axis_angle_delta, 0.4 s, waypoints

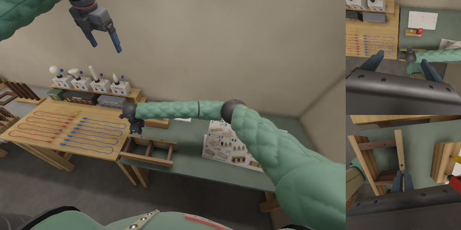R 612 252 175, 9 -1 -100, 100 1 9, 6. L 658 303 673, 26 0 -97, -26 -96 -7, 100. Base. Camera 144 13 862, 67 4 -74, 7 -100 0

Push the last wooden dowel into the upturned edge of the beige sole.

right position: -0.1 0.2 -1.4; rotation: 0.74 0.64 -0.20 0.2; gripper: 0.0
left position: 0.1 0.0 0.0; rotation: -0.69 0.65 -0.33 0.2
base: 0.0 0.0 0.0
